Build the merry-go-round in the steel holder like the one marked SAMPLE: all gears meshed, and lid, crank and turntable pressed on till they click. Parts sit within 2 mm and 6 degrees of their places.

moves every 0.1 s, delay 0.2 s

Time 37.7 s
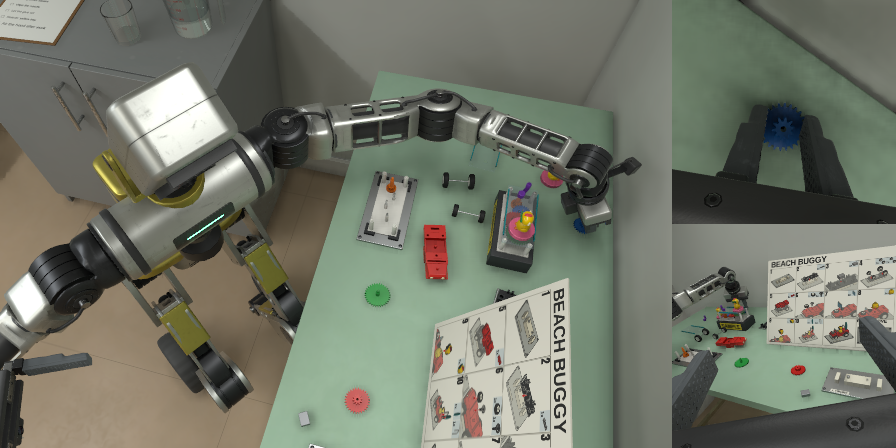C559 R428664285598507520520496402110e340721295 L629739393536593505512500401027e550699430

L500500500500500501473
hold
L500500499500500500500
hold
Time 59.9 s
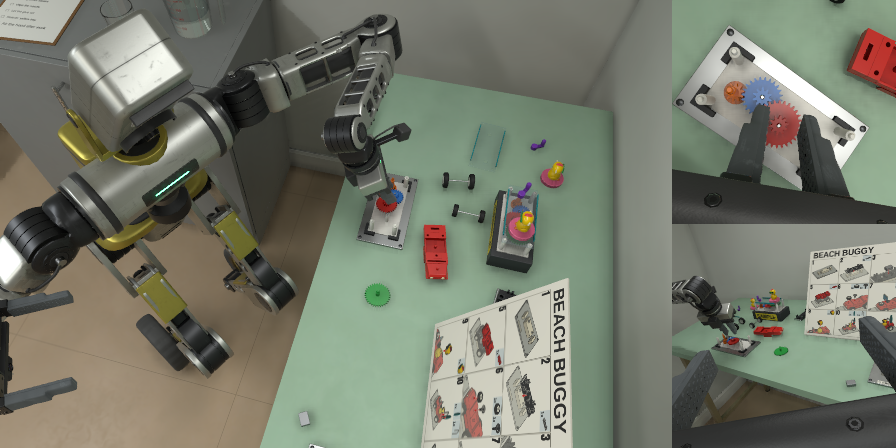C559 R418664307595507529530496405110e330721308 L528727403542590506515499401023e522686469

L494493447500529501510e507487468
L492499438500532500500e508491461
L491503436500533500500e507495460
L491508439500532500500e505499462
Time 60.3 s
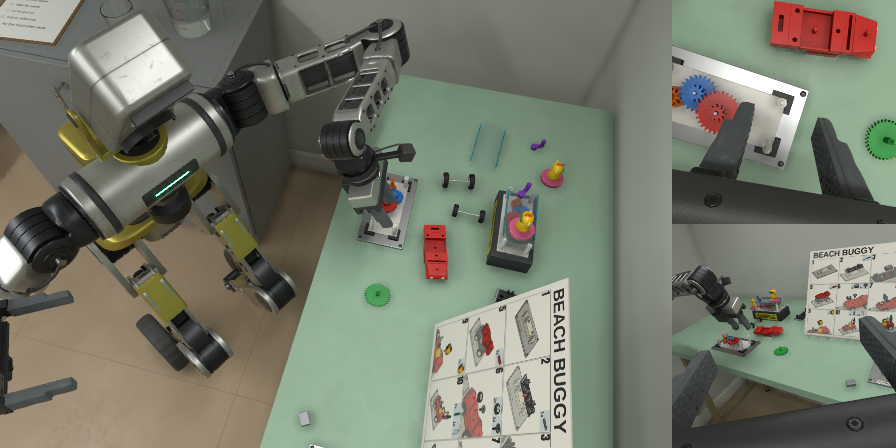C559 R418665307595507529530496405110e330721308 L526721385541591491478500402045e525681460

L492512445499529500500e503503466
L493516456499523500500
L495519469499517500500
L497518484499510500500
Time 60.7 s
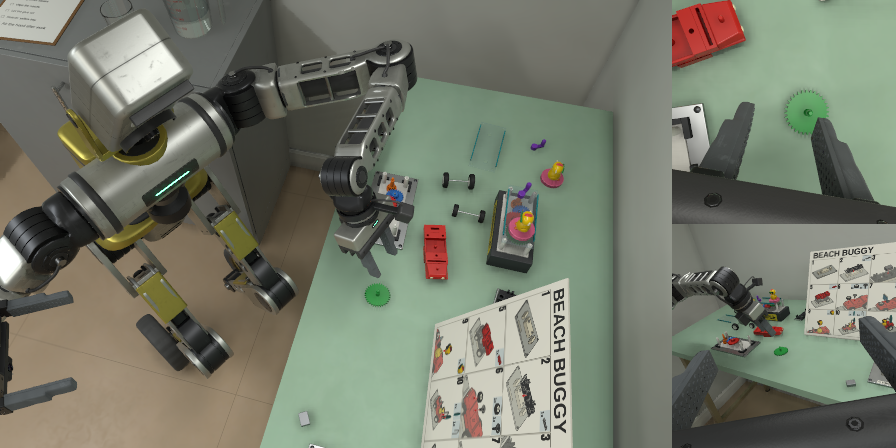C559 R418664307595507529530496405110e330721308 L522724360533591475439500421045e527680443

L500515494
L500509499
L500504500
hold
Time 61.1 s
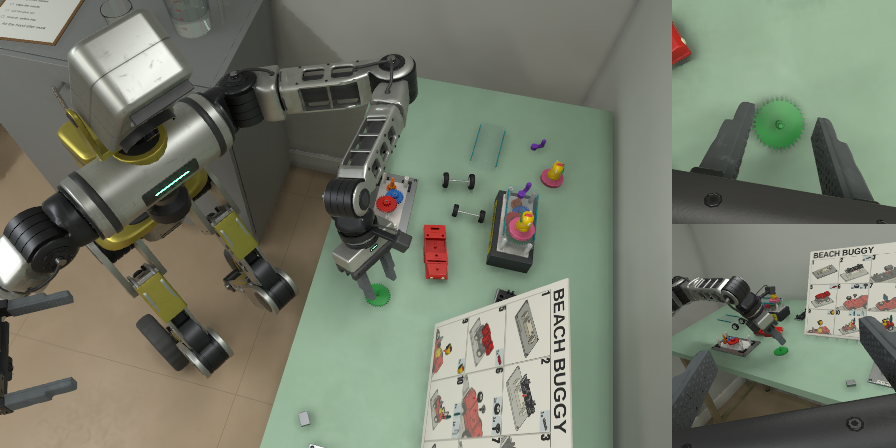C559 R418664307595507529530496405110e330721308 L521731354529591470430500429045e528683438

L500501500
hold
hold
L500506500501500500486
L500512499501500500475
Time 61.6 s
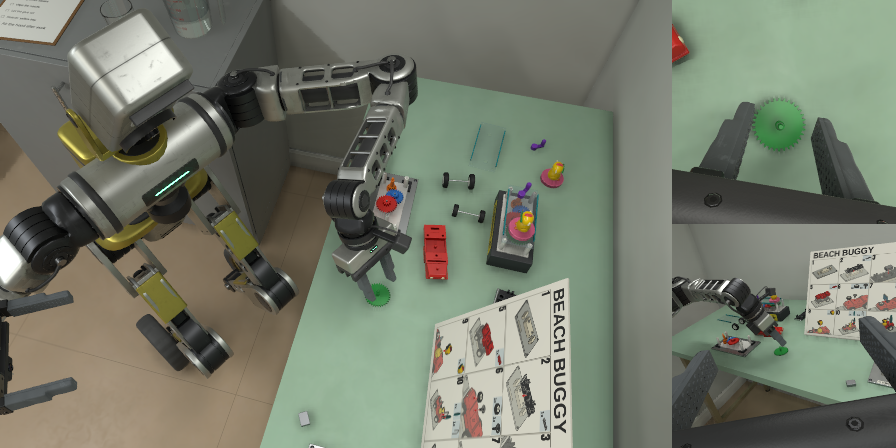C559 R418664307595507529530496405110e330721308 L521732354529591470430500429045e528684438

L500515499
L501514500500500500497
L500512500
L500509500
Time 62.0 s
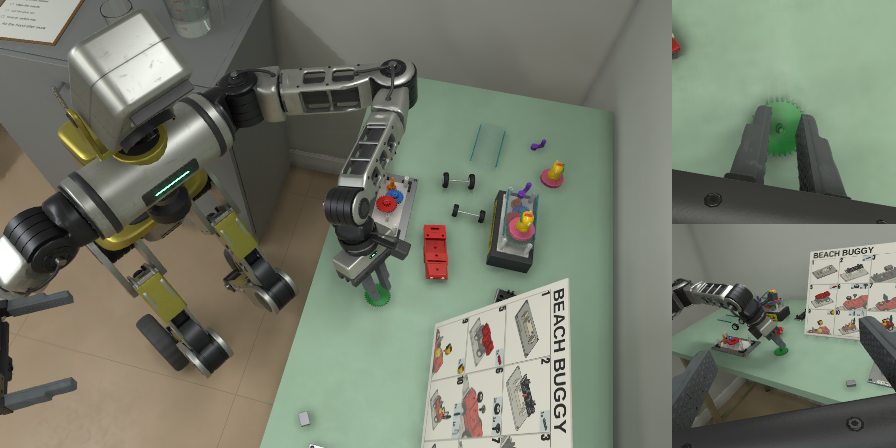C559 R418664307595507529530496405110e330721308 L521737353529591471430500429018e528686438

hold
hold
hold
L500500500500500500482
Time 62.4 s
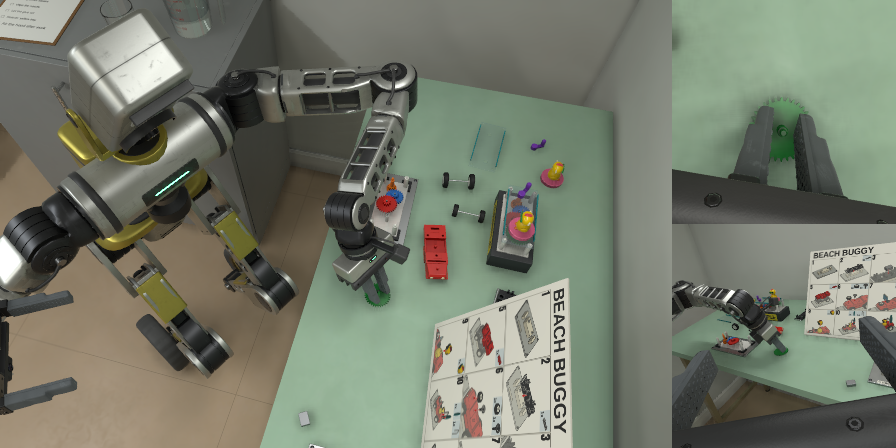C559 R418664307595507529530496405110e330721308 L521740353529591471430500429018e528688437

hold
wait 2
L500497500
L500491500
L500483500
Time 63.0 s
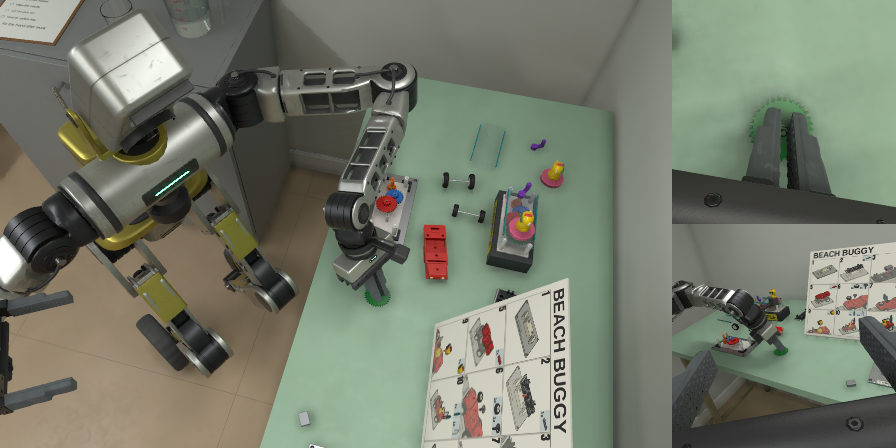C559 R418664307595507529530496405110e330721308 L521740353529591471430500429007e528688438

L500477500
L500480500
L500490500
hold
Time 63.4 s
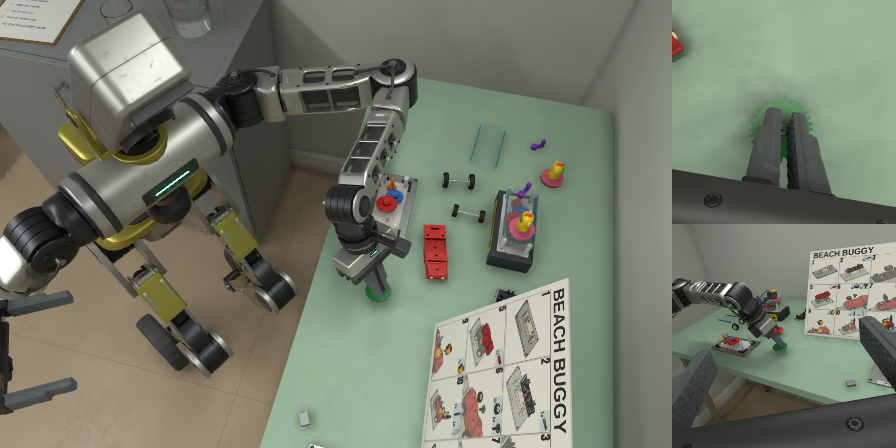C559 R418664307595507529530496405110e330721308 L521733353529591471430500429007e528685438

hold
hold
L501494502
L501488507
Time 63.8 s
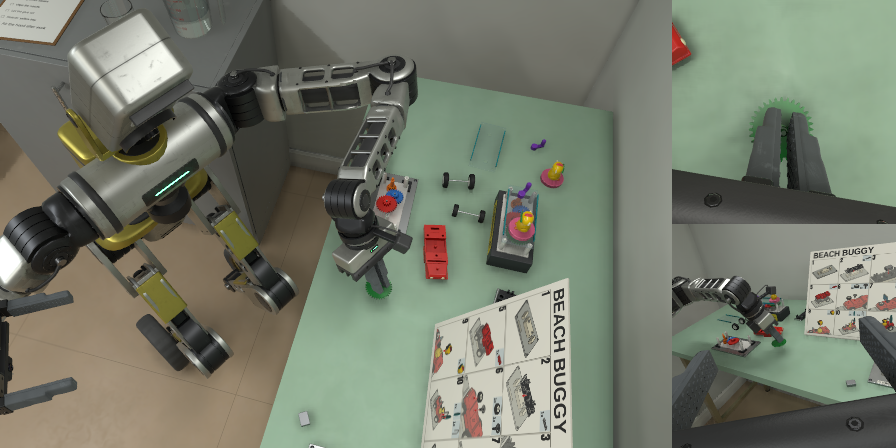C559 R418664307595507529530496405110e330721308 L521731353529591471430500429007e528684438

L503484519e499493521
L505484531500501500500e498495533
L507486540500502500500e496499543
L507489546500502500500
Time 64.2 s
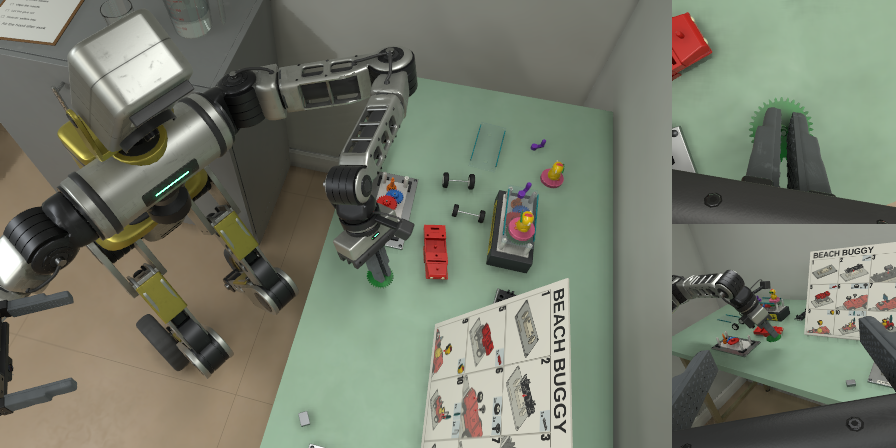C559 R418665306595507529530496405110e330721308 L522726357529591471430500429007e528682442

L507492549500502500500
L507495549500502500500
L507500546501502500500
L507505540
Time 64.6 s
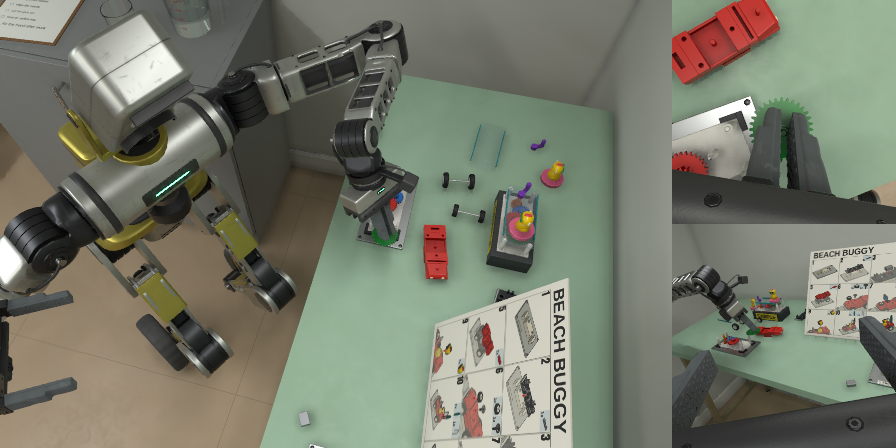C559 R418664307595507530530496405110e330721308 L525721379529591469427500432007e524684462

L505512527500501500500
L502518514
L501518505
L500513501
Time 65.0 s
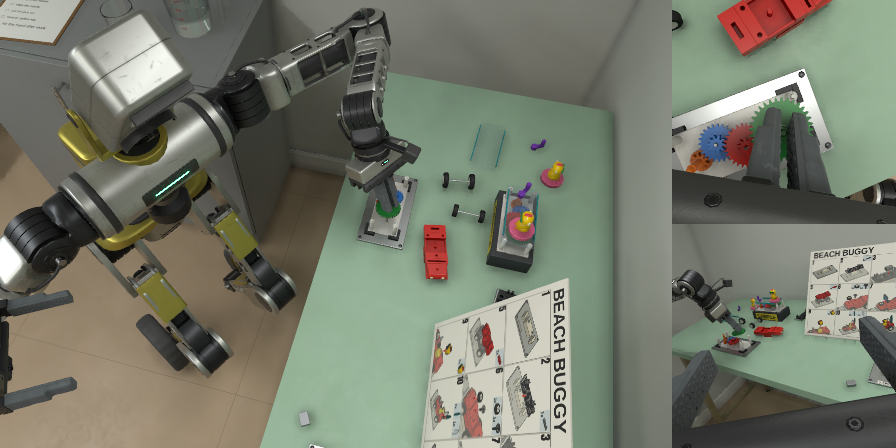C559 R418664307595507530530496405110e330721308 L527724394528591468426500433007e517690480

L500507500
L500504500
hold
hold
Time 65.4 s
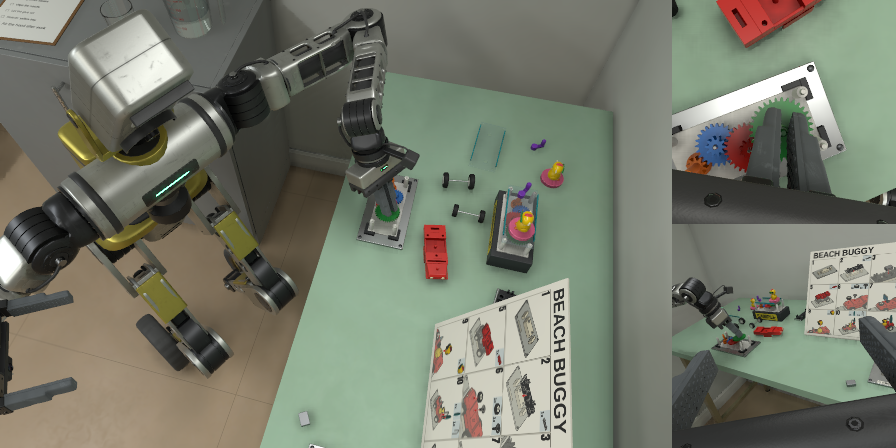C559 R418664307595507529530496405110e330721308 L527729394528591469426500433007e516692482

hold
L500500500
L500501500
L500503500
L500504500
L500504500
L500504500
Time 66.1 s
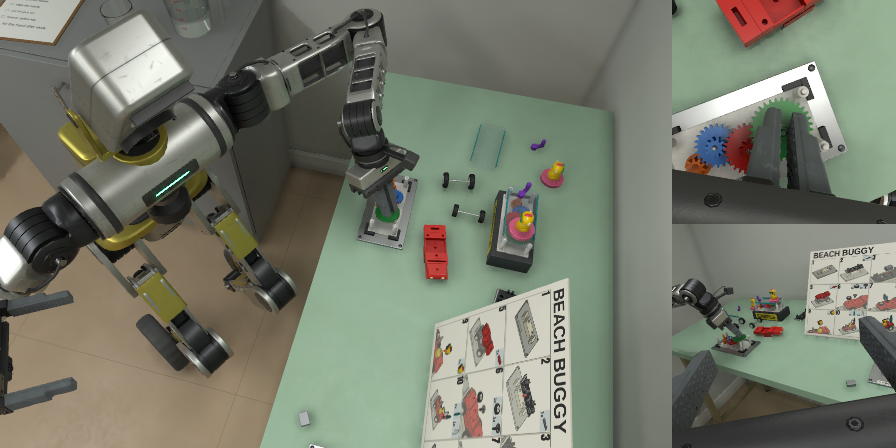C559 R418664307595507529530496405110e330721308 L527730394528591469426500433007e516692482

hold
L500501500
hold
hold
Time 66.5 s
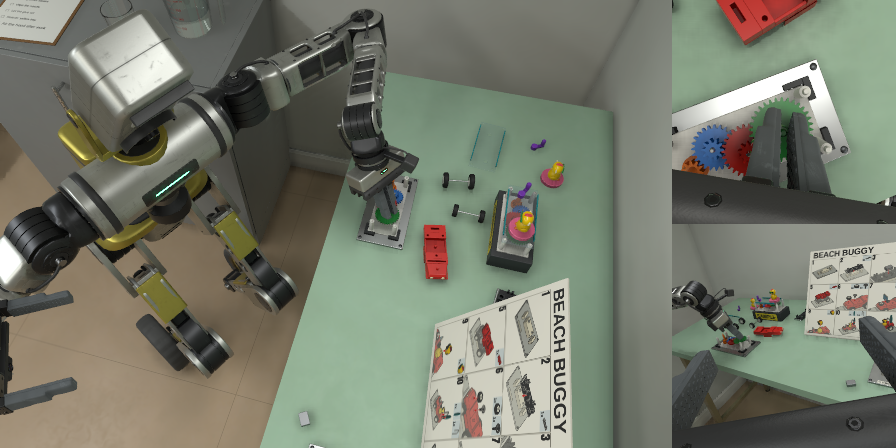C559 R418664307595507529530496405110e330721308 L527731394528591469426500433007e516693483

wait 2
L500501500
hold
L500501500500500500514
L500501500500500500505
L500500500
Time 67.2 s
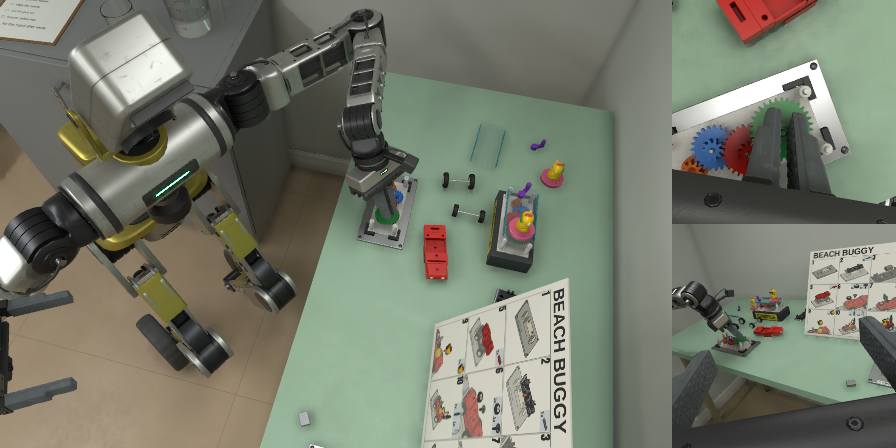C559 R418664307595507529530496405110e330721308 L527732394528591469426500433008e516693483

L500493500
L501486500
L501481500501498500500
L503479502501494501503
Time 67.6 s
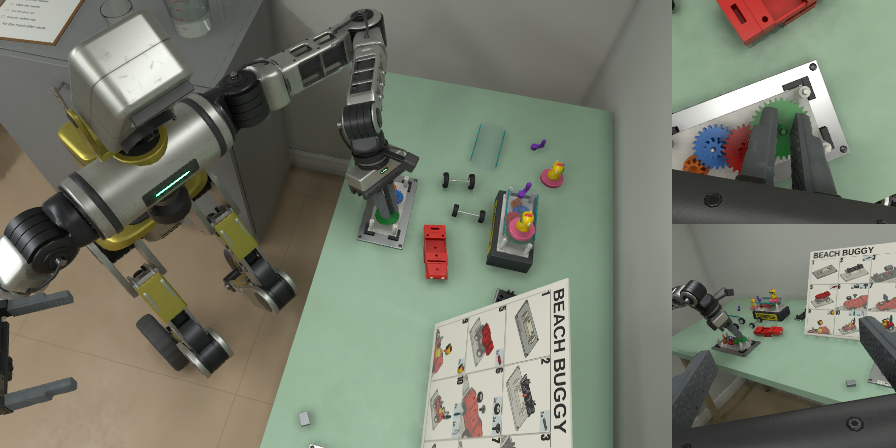C559 R418664307595507529530496405110e330721308 L527730394528591469426500433012e516693483

L510476507502487502500
L520476514503479503521
L530479521503473505500
L537485526503469506518e501493496
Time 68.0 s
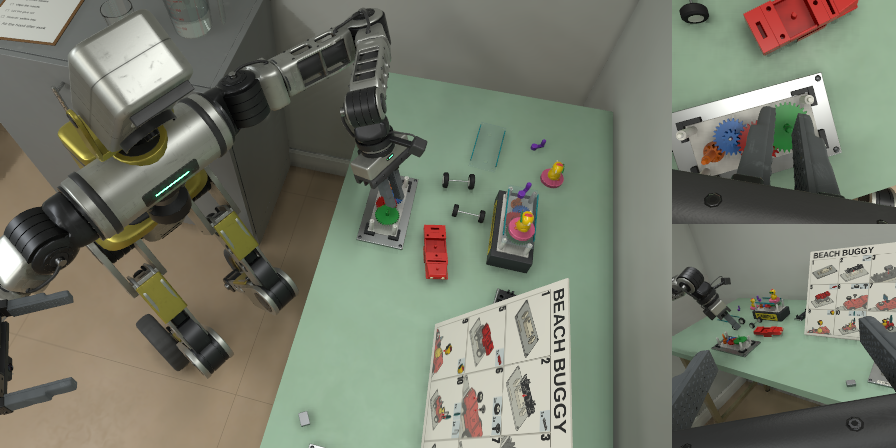C559 R418664307595507529530496405110e330721308 L529722396530592473433500426015e517690480

L541492528503467506500e501494497
L541498528503466506516
L540504529502467507500
L540508530501467507516
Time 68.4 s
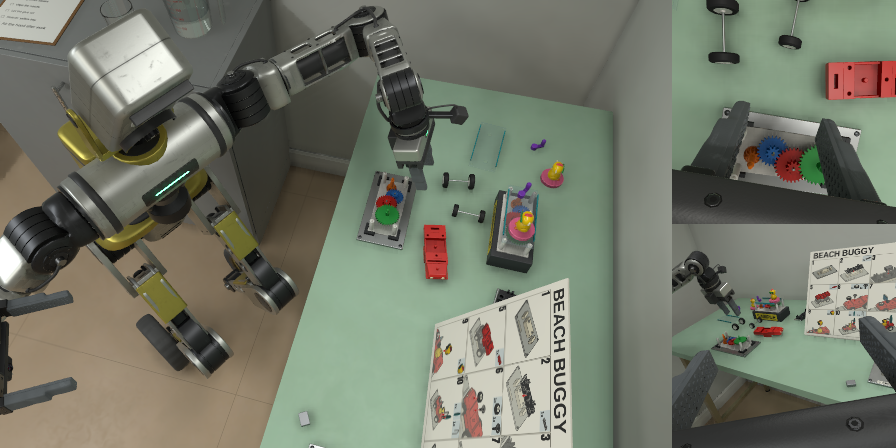C559 R418664307595507529530496405110e330721308 L546715408529595492477499403065e518688478

L539512531500467506500
L537514531499467506500
L536515532498466506500
L535516532497466505500
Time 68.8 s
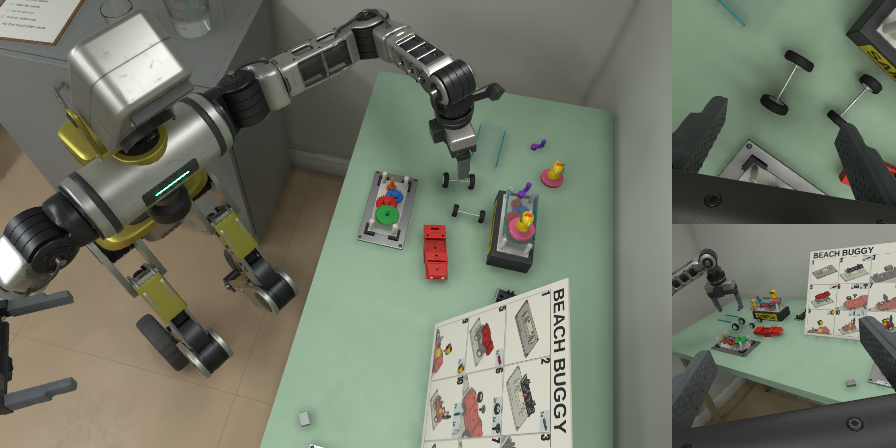C559 R418664307595507529530496405110e330721308 L563719421519598505526500403084e519688477

L533517533497467505500
L531517533496468505505
L527515531496470504500
L523512527496473502500
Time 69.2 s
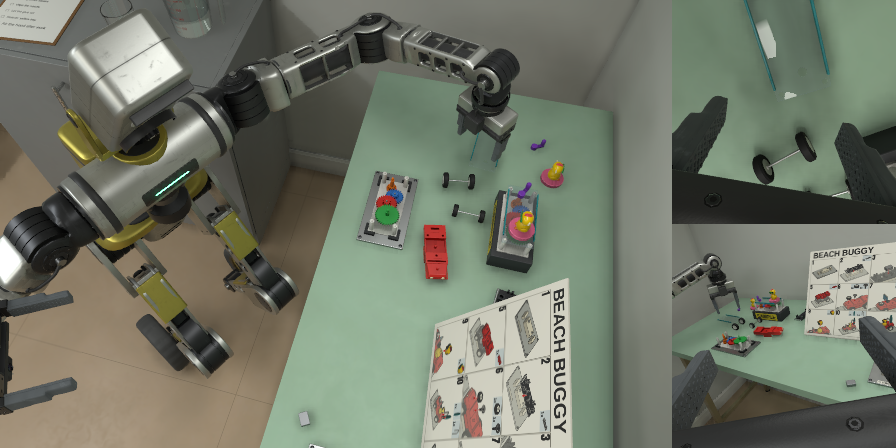C559 R418664307595507529530496405110e330721308 L577725435506600507569500428084e520690476

L516509520496478501500
L510507513497483501500
L505507507498489501500e499498500
L502508502499495500503
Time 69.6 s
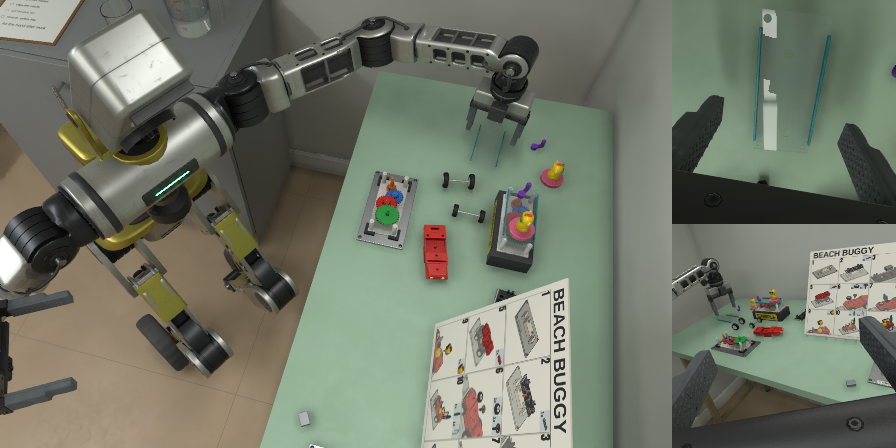C559 R418664307595507529530496405110e330721308 L585730445500600501591500458089e521690474

L501505500500498499500
L500503500500499500495
L500501500500500500500
L500501500
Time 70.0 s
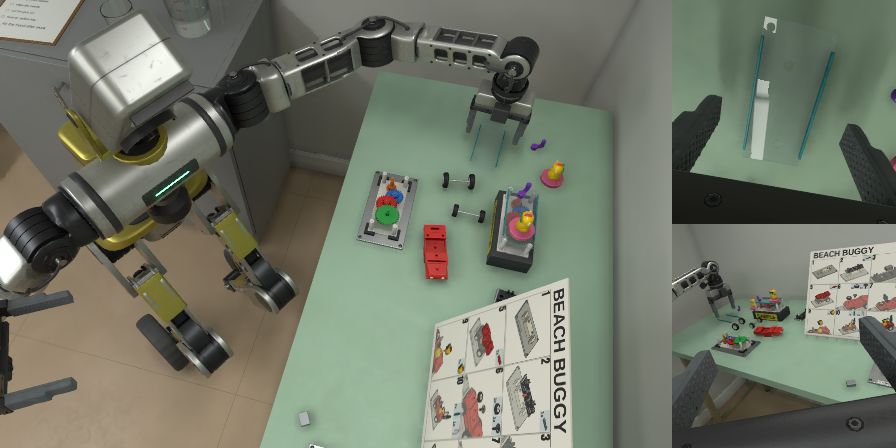C559 R418664307595507529530496405110e330721308 L586733446500600500594500466089e521690474

hold
hold
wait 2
L500506499500500500491
L500512499500499500484
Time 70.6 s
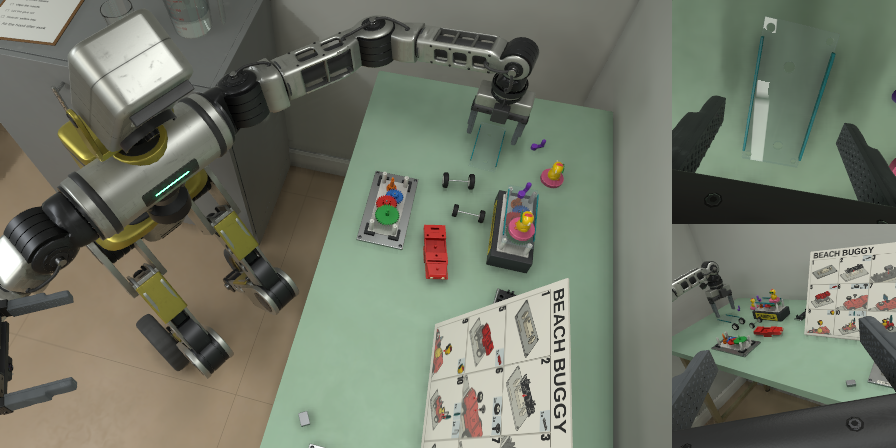C559 R418664307595507529530496405110e330721308 L586733446500600500594500465087e521690474

L500516500
L499516500
L499513500
L500509500
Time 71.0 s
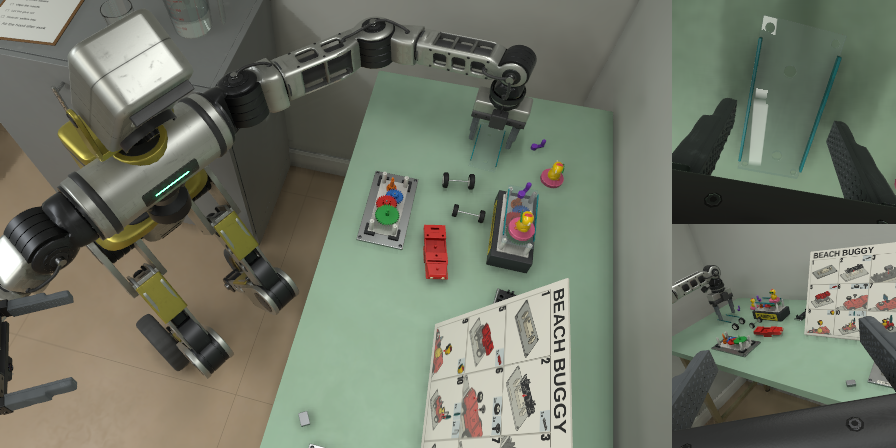C559 R418664307595507529530496405110e330721308 L586738446500600500594500466071e521692474

L500505500
L500502500500500500503
hold
L500500500500500500460
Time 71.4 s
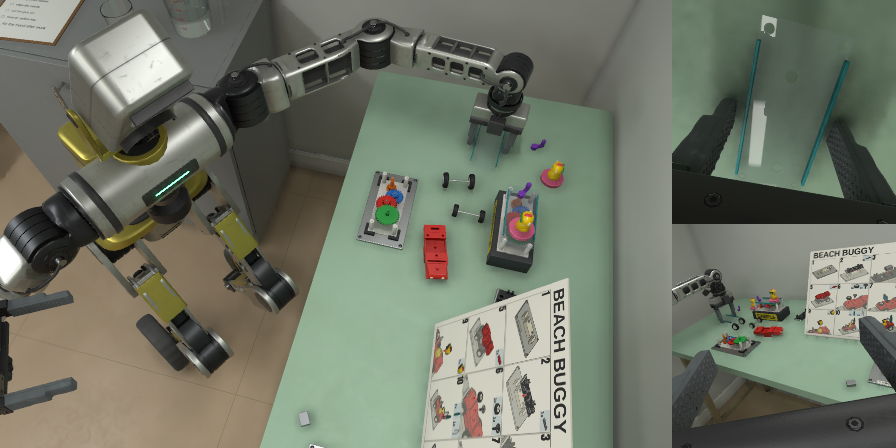C559 R418664307595507529530496405110e330721308 L586741446500600500594500466071e520693475

L500500500500500500460
L500500500500500500460
L500500500500500500490
L500498500500500500490
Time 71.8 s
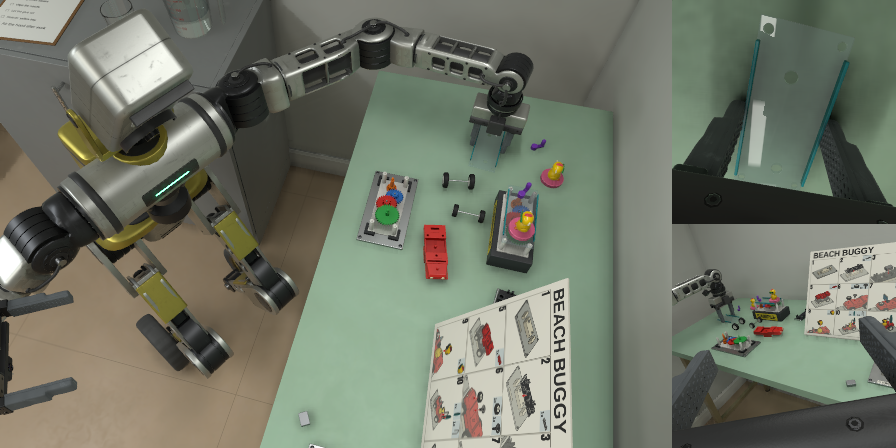C559 R418664307595507529530496405110e330721308 L586742446500600500594500466058e520693475

L500493500500500500490
L500487500
L500480500
L500477500
L500484500
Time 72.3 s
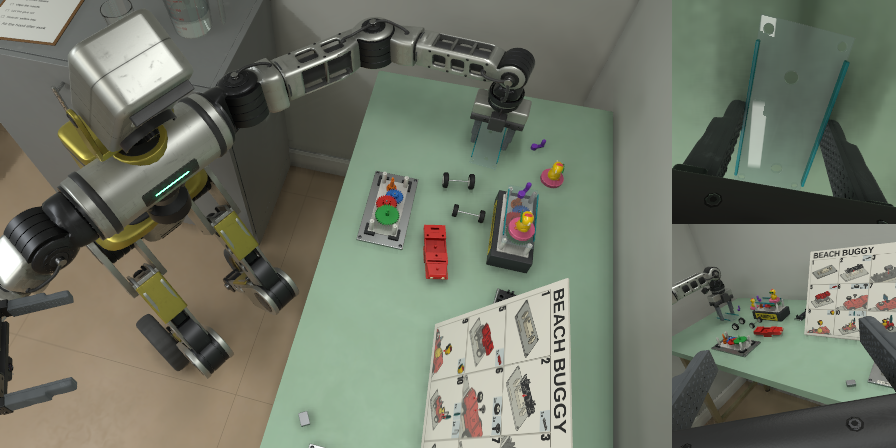C559 R418664307595507529530496405110e330721308 L586738446500600500594500466058e520692475

hold
hold
hold
L500495499500504500500
L499489498500509500500
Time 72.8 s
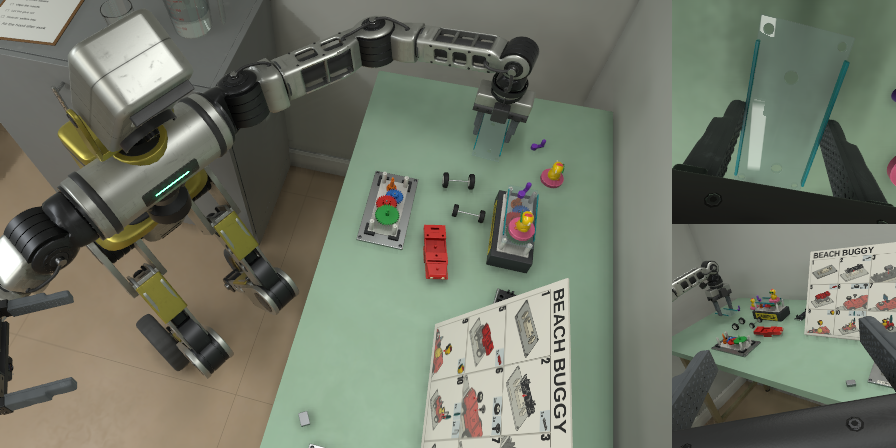C559 R418664307595507529530496405110e330721308 L586732446500600500594500466058e521690474

L496484495500516500500
L493482493500523500500
L490482489500528500500
L488484486500531501500
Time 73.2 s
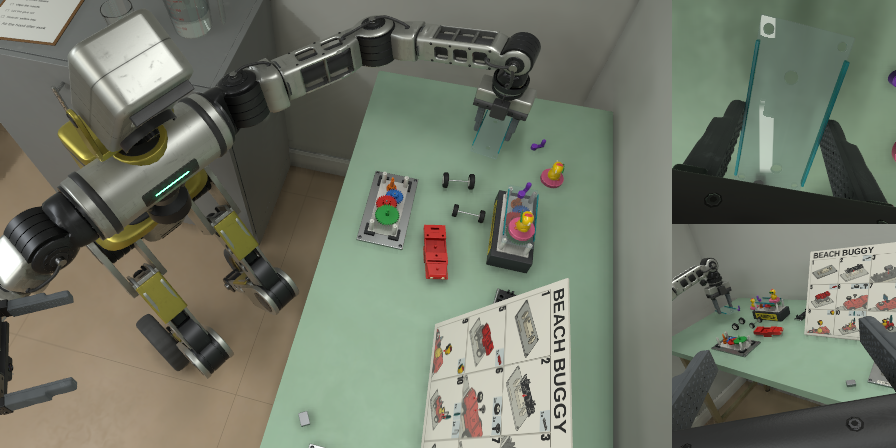C559 R418664307595507529530496405110e330721308 L586729446500600500591500458058e521689473

L487486484500533501500
L487489483500533500500
L486492482500533500500
L486494482500533500500
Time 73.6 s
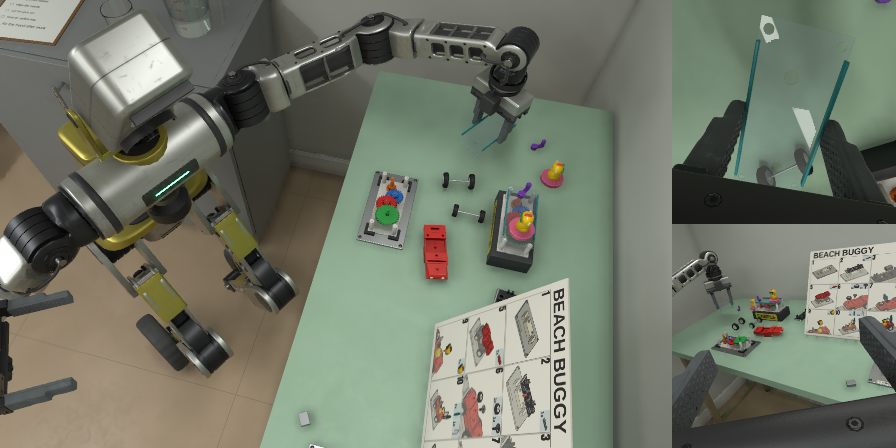C559 R418664307595507529530496405110e330721308 L581721439500600500560500420058e521688473

L485496481500533500500e499496501
L483498481500533501500
L482499481499533501500
L482500481499533501500
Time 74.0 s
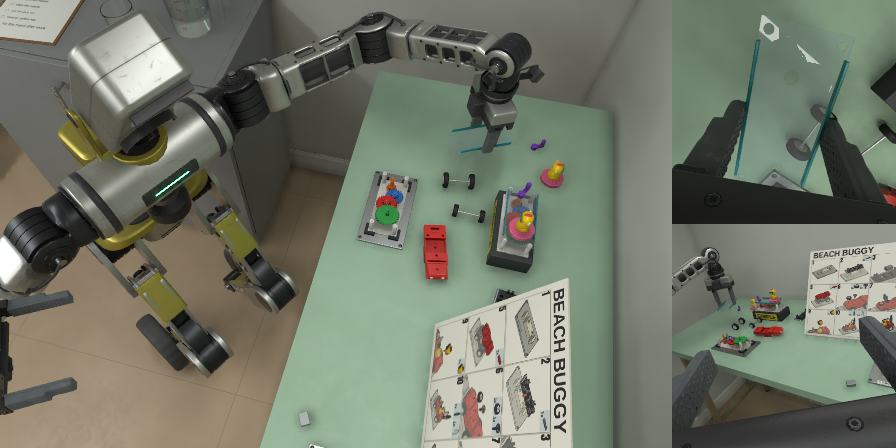C559 R418664307595507529530496405110e330721308 L575719432500600501514501401058e521687473

L480501481500533500500
L478502481500533500500
L476503481500533500500
L474503482500533500500
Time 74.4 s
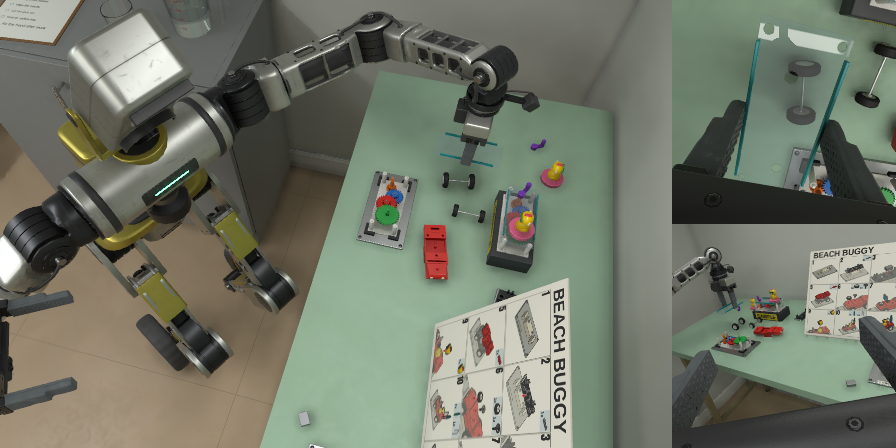C559 R418664307595507530530496405110e330721308 L567718423500600500465500406058e521687473

L472504482499533501500
L470505483499532501500
L468506483500532500500
L466506484500533500500
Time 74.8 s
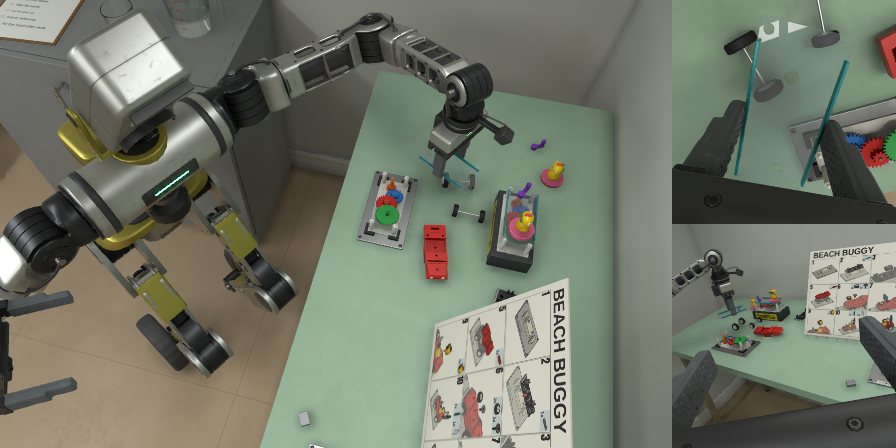C559 R418664307595507530530496405110e330721308 L556720415500600500424500435058e521688474

L464506485500533501500e499497501
L463506487500532501500
L467505490500528500500
L474505493500524501500
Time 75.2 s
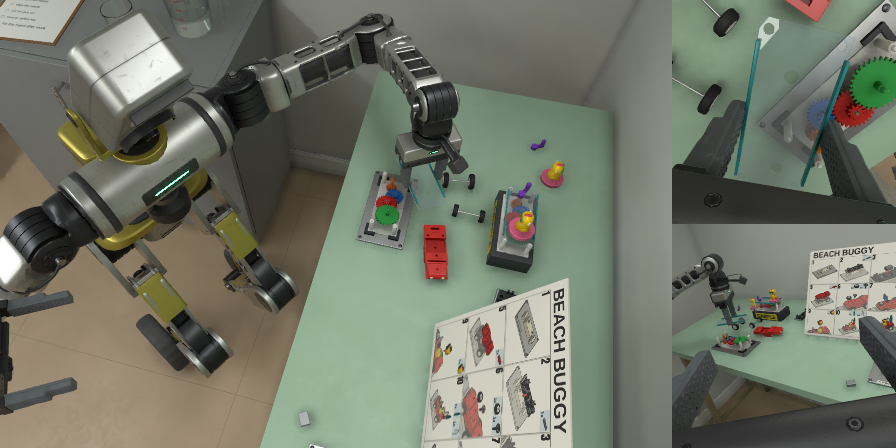C559 R418664307595507530530496405110e330721308 L541723408500600500402500478058e520688474

L481504495500520501500
L488504497500516500500
L494505499500510500500
L498506500500505501500
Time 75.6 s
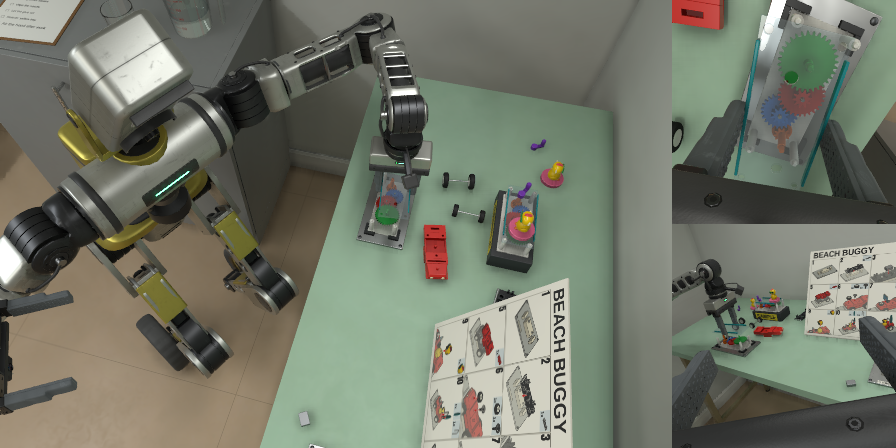C559 R418664307595507529530496405110e330721308 L529725404500600500401500516058e521688474

L500505500
L500503500
hold
hold
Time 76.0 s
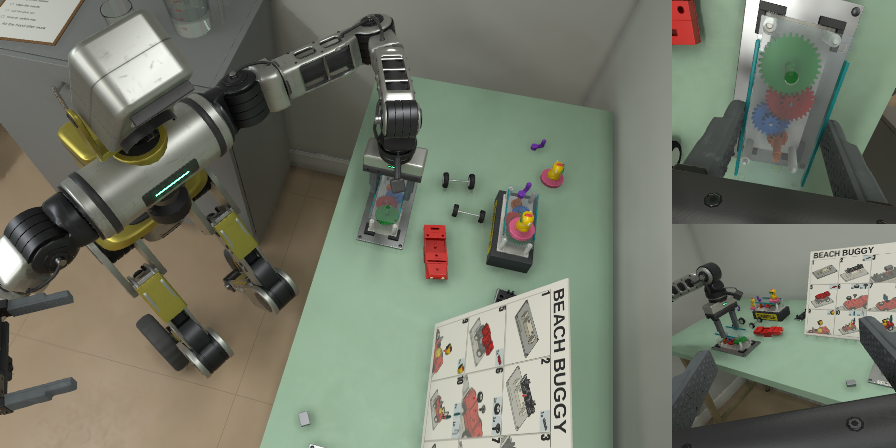C559 R418664307595507529530496405110e330721308 L528727404500600500403499526058e521689474

hold
L500501499
L500503499
L501506499
L500507500
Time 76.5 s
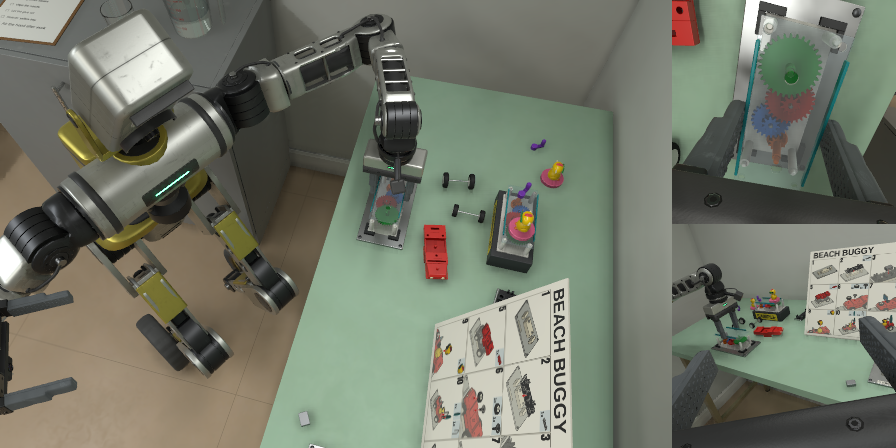C559 R418664307595507529530496405110e330721308 L528727404500600500403500526058e521689474

L500505500
hold
hold
hold
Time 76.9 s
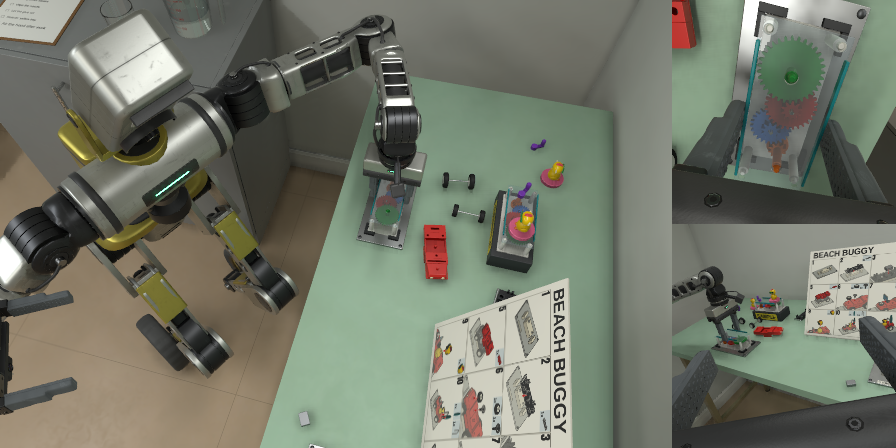C559 R418664307595507529530496405110e330721308 L528730404500600500403500526058e521690474

L500501500
hold
L500502500
L500503500
L500503500
L500503500
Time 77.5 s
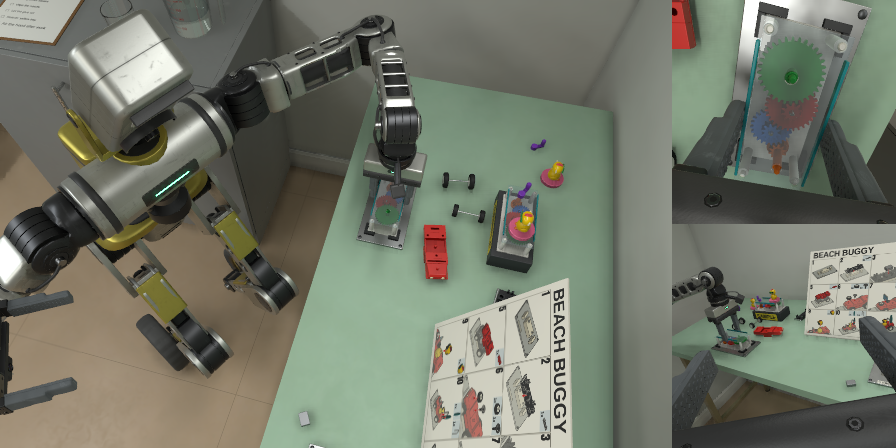C559 R418664307595507529530496405110e330721308 L528730404500600500403500526058e521690474

L500503500
L500504500
L500503500500500500500
hold
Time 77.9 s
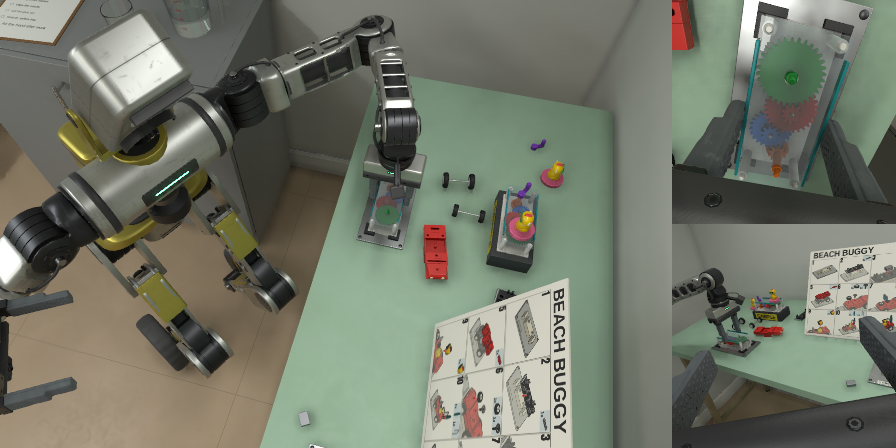C559 R418664307595507529530496405110e330721308 L528731404500600500403500526058e520690474

hold
L500501500
L500499500
L500498500
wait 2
L500499500
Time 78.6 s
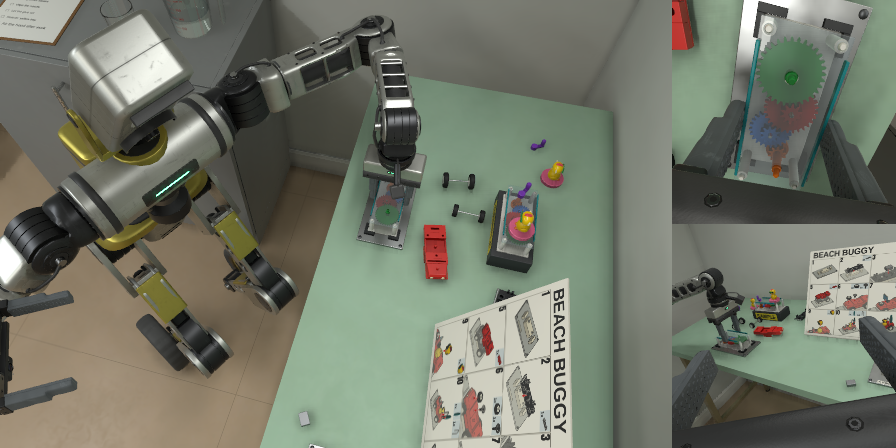C559 R418664307595507529530496405110e330721308 L528731404500600500403500526058e520690474

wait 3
L500501500
L500502500
L500502500
L500501500500500500515
L500501500500500500507
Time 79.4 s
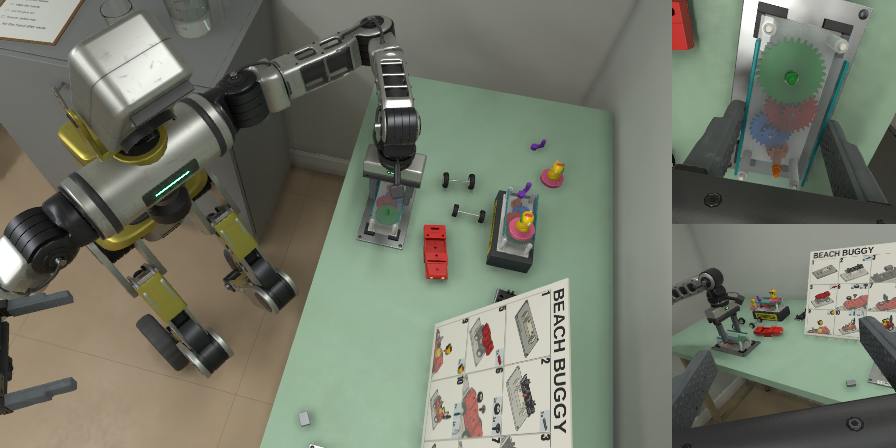C559 R418664307595507529530496405110e330721308 L528731404500600500403500526058e520690474

hold
hold
L500499500
L500493500
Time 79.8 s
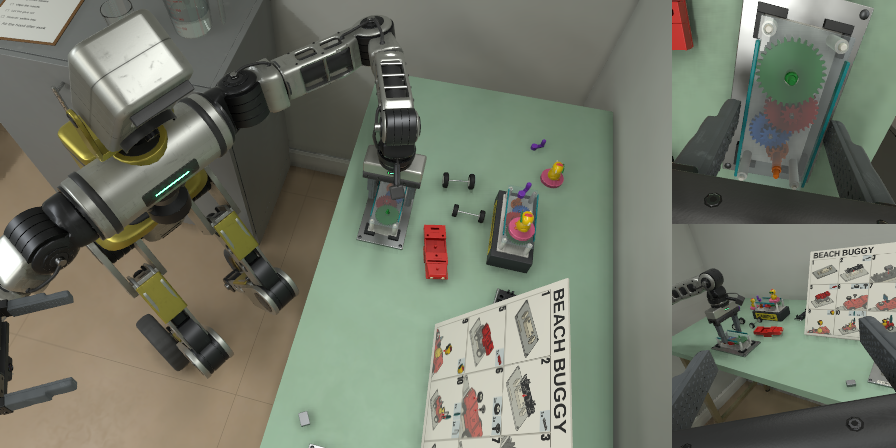C559 R418664307595507529530496405110e330721308 L528732404500600500403500526065e520690474

L500488500
L502488500499497500500
L505491501499493500500
L512493504498489500500
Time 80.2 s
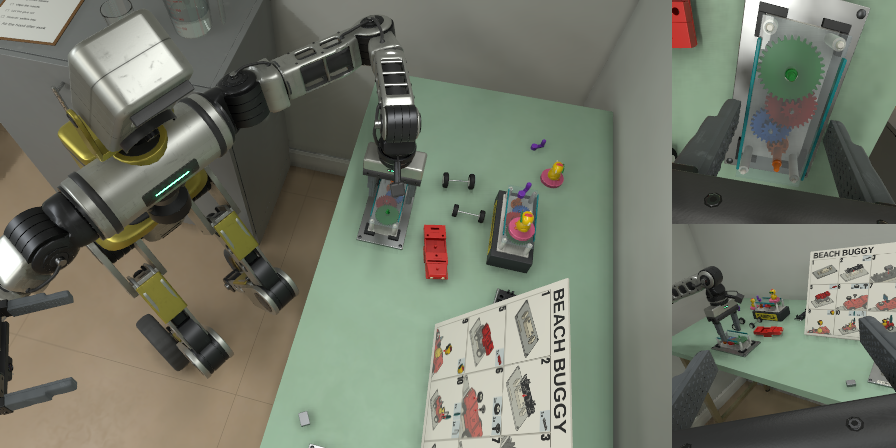C559 R418664307595507529530496405110e330721308 L528729404500600500403500526065e521690474

L520493506497484500496
L533490510495478500500
L544488514494473500496
L550486517494470499500
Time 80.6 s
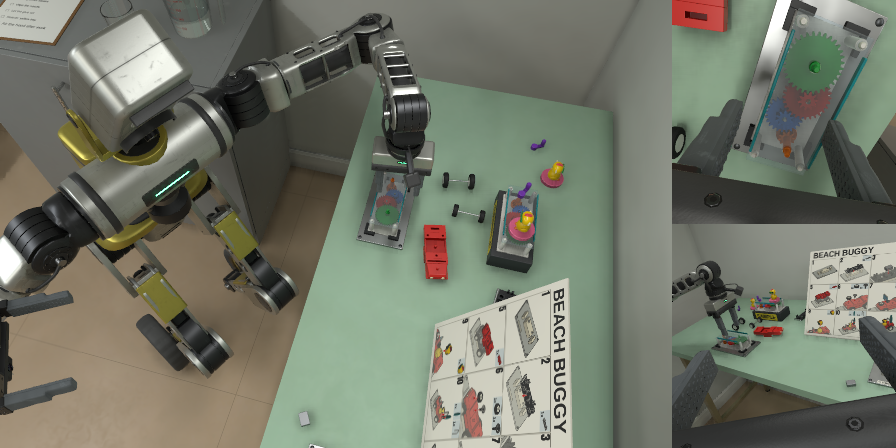C559 R418664307595507529530496405110e330721308 L531726405500600497401500514063e520690475

L552486518494469499496
L551486519494469498500
L551488519494469496496
L549489519495469495500e501493497
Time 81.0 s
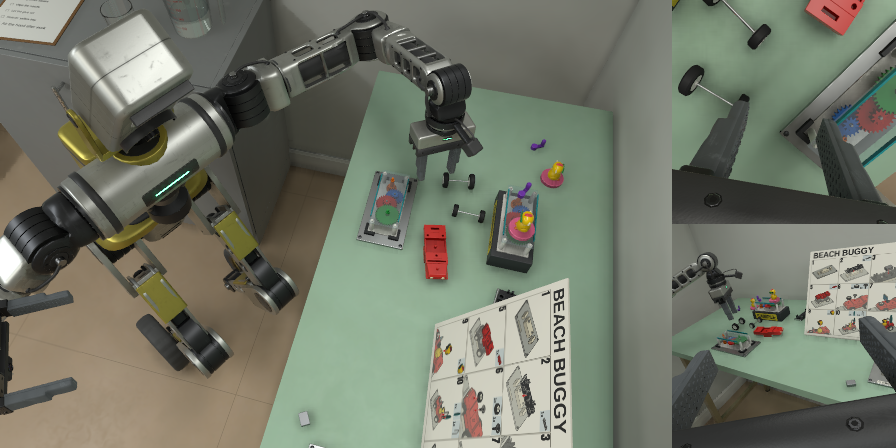C559 R418664307595507529530496405110e330721308 L553720412503599488405499467053e518690478

L548491520496469495497
L548493521496468495500
L547497522496469494500
L546501523497469493500
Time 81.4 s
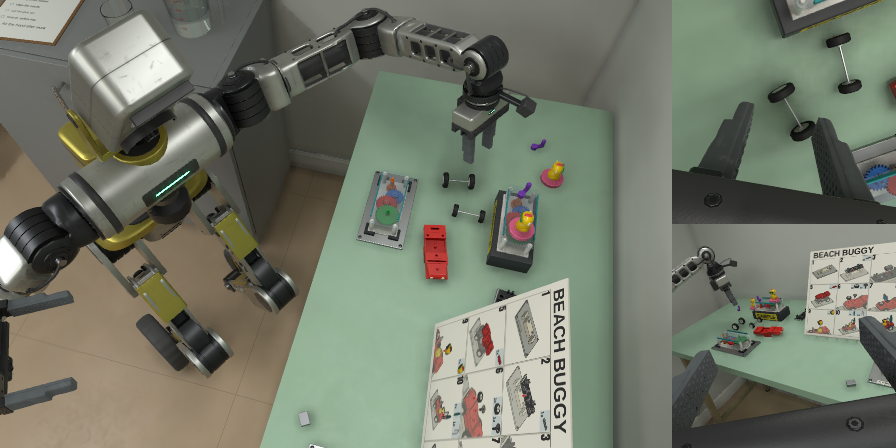C559 R418664307595507529530496405110e330721308 L571715420513598485426500433046e519688477

L545505524498468493500
L544510524499469493500
L542515525500469493500
L538520524500471493500
